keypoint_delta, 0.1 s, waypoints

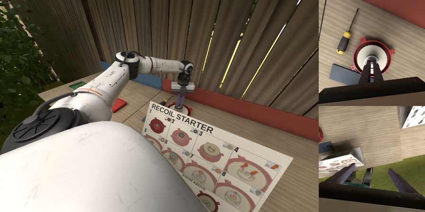R 363 156 7, 0 100 0, 59 0 -81, 128. L 131 450 550, -2 100 0, 100 2 -4, 10. Base. Head 54 39. Camera 520, 0 63 77, 100 0 0

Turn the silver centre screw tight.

R499499500 L499500499488499490512500509 B500500500
